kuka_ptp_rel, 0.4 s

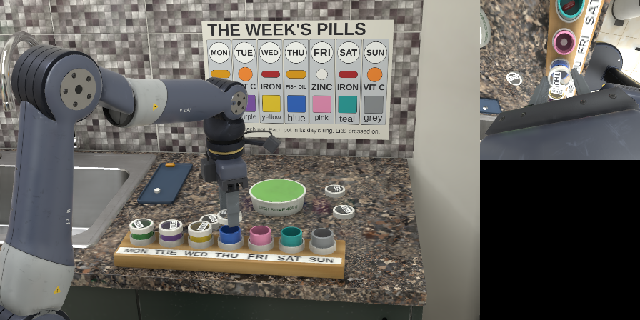R joints 30 24 80 0 76 -148, 443 -219 953, 1 0 -100, -88 -47 -1, 45. Torso joints 383. Base. Camera -657 -502 1535, 90 21 -39, 21 -98 -4

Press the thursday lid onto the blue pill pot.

PTP_REL {A1 -0.05, A2 0.52, A3 0.83, A4 -0.04, A5 -1.31, A6 0.04}
GRIP(35.3)
